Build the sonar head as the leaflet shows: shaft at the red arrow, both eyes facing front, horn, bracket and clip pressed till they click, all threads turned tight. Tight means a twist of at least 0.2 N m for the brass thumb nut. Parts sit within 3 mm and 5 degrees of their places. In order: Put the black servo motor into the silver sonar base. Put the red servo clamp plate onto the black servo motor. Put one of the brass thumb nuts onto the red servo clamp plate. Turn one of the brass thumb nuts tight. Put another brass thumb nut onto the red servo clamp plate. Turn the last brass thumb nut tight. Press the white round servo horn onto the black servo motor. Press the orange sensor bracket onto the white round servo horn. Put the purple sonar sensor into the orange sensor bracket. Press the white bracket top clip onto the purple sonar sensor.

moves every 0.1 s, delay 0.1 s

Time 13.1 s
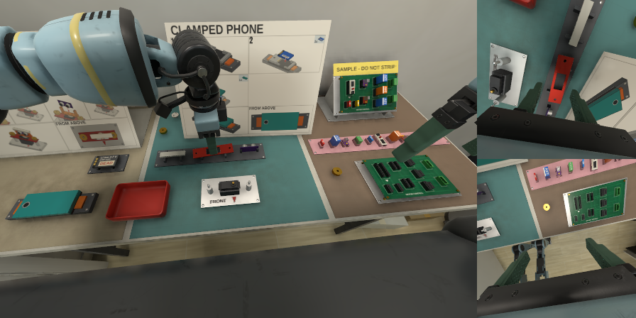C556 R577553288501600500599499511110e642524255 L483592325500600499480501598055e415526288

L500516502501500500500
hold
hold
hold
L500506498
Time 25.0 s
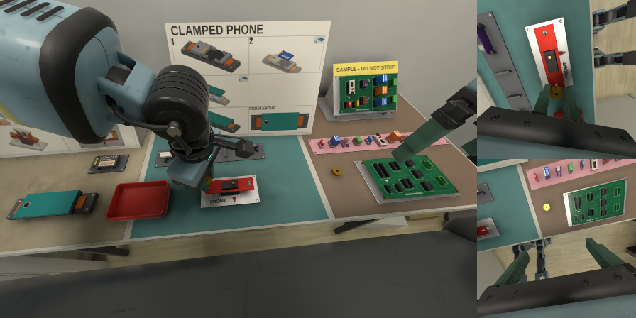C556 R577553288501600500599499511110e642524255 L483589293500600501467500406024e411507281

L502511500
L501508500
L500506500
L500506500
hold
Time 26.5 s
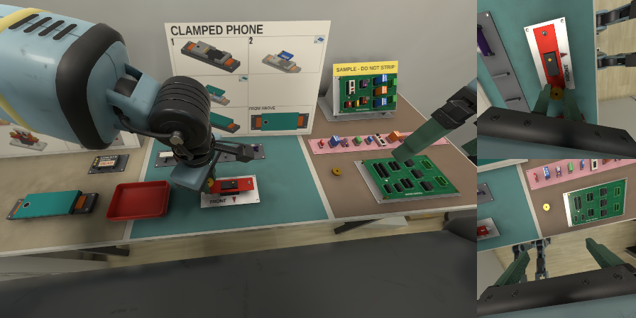C556 R577553288501600500599499511110e642524255 L484592293501600502467502406024e412509282

L500501498
L502499498
L502499499
L502500500
L503500501
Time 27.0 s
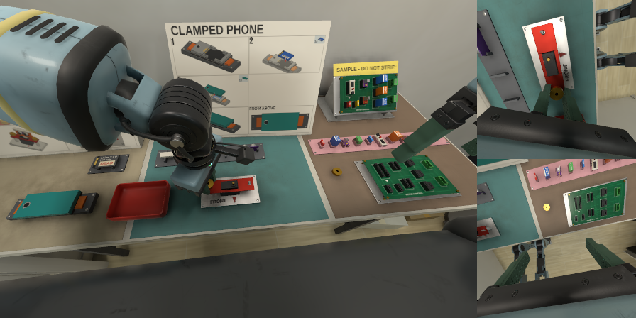C556 R577553288501600500599499511110e642524255 L484593292500600502467502406024e412509282

L502500501
L501501500
L500502500
L500503500
hold
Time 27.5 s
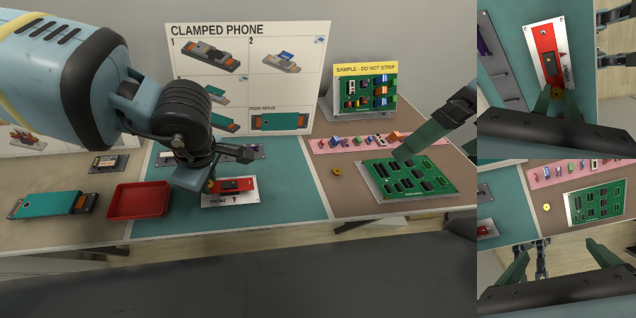C556 R577553288501600500599499511110e642524255 L484593293500600501467501406024e412509283

hold
L501500500
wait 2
L501503500
L501505500500504500500
L501504500500524500500
L501503500500546500500e499508502
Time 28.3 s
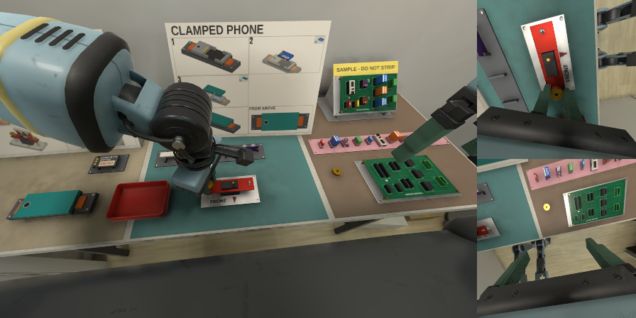C556 R577553288501600500599499511110e642524255 L484594293500600501465501406024e412510283

L501503501500556501500
L502503501500559501500
L502503501500559500500e498508502
L502503501500559500500
L502503501500559500500
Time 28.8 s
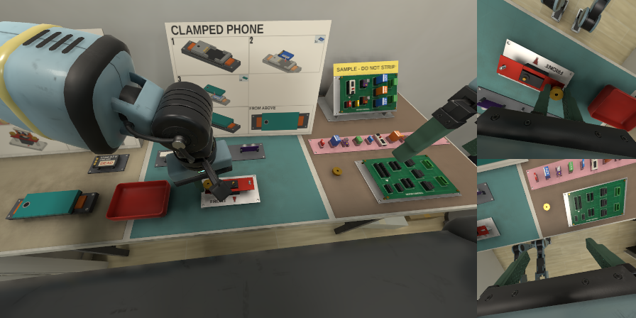C556 R577553288501600500599499511110e642524255 L484594293500600501403500477024e411513284

L502503501500558500500e498508502
L503503501500558500500
L503503501500559500500
L503503501500559500500e500508502
L503503500500559500500
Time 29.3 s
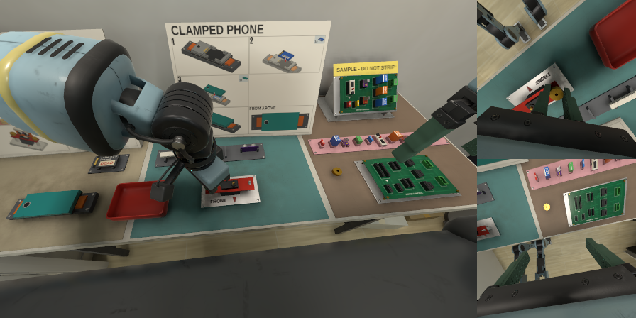C556 R577553288501600500599499511110e642524255 L484594293500600501435499576024e410518285

L503503500500559500500e500508502
L503503500500559500500
L503503500500559500500e499505501
L503503500499559500500
L503503499499559500500
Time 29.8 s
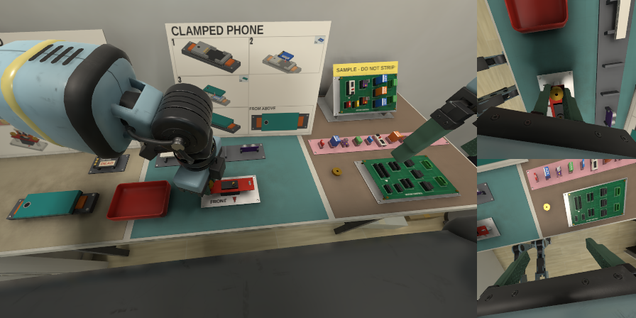C556 R577553288501600500599499511110e642524255 L484594293500600502537498593024e409520285

L502503499500559500500e499506501
L502503499500559500500
L502503499500559501500
L502503499499559501500e501506502
L502503499499559501500
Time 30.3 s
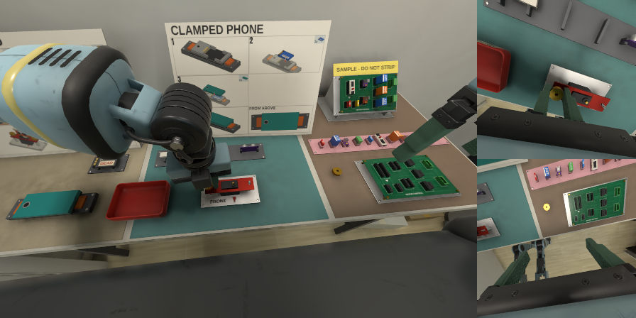C556 R577553288501600500599499511110e642524255 L484594293500600502600500510024e408524285

L501503499500559501500e501504501
L501503499500559501500
L501503499499559501500
Re500500499 L501503500499555501500e500503501
L501502500500535500500
